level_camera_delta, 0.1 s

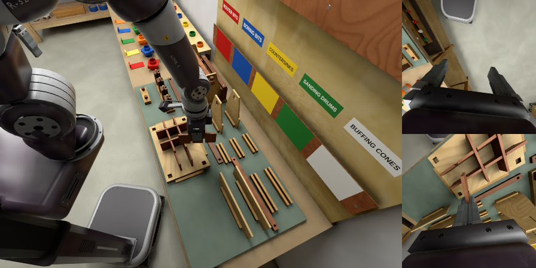R -14 522 341, 1 100 0, -5 0 100, 5. L -613 379 595, 0 100 0, -99 0 13, 94. Base. Camera 679, 0 83 55, 100 0 0

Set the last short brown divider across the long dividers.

R458496489500472501495 L499500500500500500500 B500500500
